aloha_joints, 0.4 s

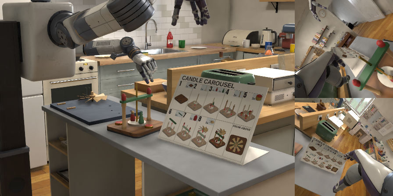R joints 23 101 13 119 99 -84 31, 409 -395 506, 0 0 -100, 100 0 0, 96, tips 15 -12 123, 21 106 124, 4 106 125, -13 107 122, -28 104 102. L joints 62 35 -67 88 111 -52 -72, 559 15 223, 19 -38 -91, 20 92 -34, 19, tips 15 -23 124, 15 -71 125, 6 -43 74, -10 -41 66, -21 -39 60. Torso joints 841. Base. Camera -543 -1424 563, 59 78 -23, 80 -60 0
[1.076, 0.614, -1.174, 1.539, 1.943, -0.913, -1.252, 0.20, 0.015, -0.023, 0.124, 0.015, -0.071, 0.125, 0.006, -0.043, 0.074, -0.010, -0.041, 0.066, -0.021, -0.039, 0.060, 0.399, 1.770, 0.234, 2.075, 1.732, -1.463, 0.543, 1.00, 0.015, -0.012, 0.123, 0.021, 0.106, 0.124, 0.004, 0.106, 0.125, -0.013, 0.107, 0.122, -0.028, 0.104, 0.102, 0.841, 0.000, 0.000, 0.000]

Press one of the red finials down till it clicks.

[1.068, 0.567, -1.156, 1.422, 2.094, -0.958, -1.180, 0.20, 0.015, -0.022, 0.124, 0.015, -0.070, 0.125, 0.006, -0.044, 0.074, -0.010, -0.041, 0.066, -0.021, -0.039, 0.059, 0.403, 1.766, 0.231, 2.078, 1.729, -1.465, 0.544, 1.00, 0.015, -0.012, 0.123, 0.021, 0.106, 0.124, 0.004, 0.106, 0.125, -0.013, 0.107, 0.122, -0.028, 0.104, 0.102, 0.842, 0.000, 0.000, 0.000]
